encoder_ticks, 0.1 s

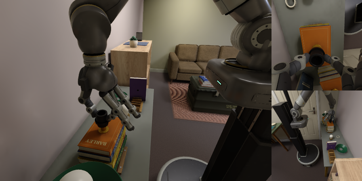R joints 9 41 40 106 -50 54 -135, 553 200 232, 0 0 -100, -99 16 0, 33, tips 0 -29 175, 30 117 164, 0 27 177, -30 116 164. Torso joints 902. Base. Camera 385 532 510, 13 -88 -46, -99 -16 2
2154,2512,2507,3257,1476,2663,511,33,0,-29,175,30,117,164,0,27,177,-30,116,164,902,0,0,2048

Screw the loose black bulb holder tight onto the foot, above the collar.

2131,2498,2475,3256,1511,2651,671,18,0,-2,165,30,109,169,0,-15,157,-30,108,169,902,0,0,2048
